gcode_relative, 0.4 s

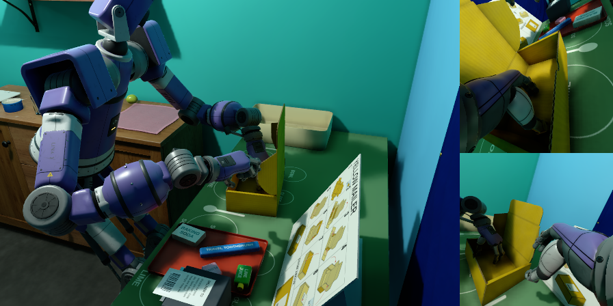R 491 -120 933, 18 54 -82, 74 48 48, 53, tips 15 11 125, 24 79 125, 6 79 126, -10 41 66. L 485 112 777, 1 0 -100, -55 83 -1, 70, tips 15 -3 124, 24 -89 125, 7 -87 125, -10 -40 65. Base. Camera 679 -955 1461, -23 85 -47, 97 25 -2

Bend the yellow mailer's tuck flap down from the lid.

T1 G91 G1 X12.3 Y32.4 Z66.4 A-7.2 B-4.9 C-12.4 S30.6
T1 M100 (thumb) 0.1 7.9 -0.4
T1 M100 (index) -0.2 -7.0 -0.5
T1 M100 (middle) 0.0 -6.7 -0.4
T2 G91 G1 X0.0 Y0.0 Z0.0 A0.0 B0.0 C0.0 S68.6
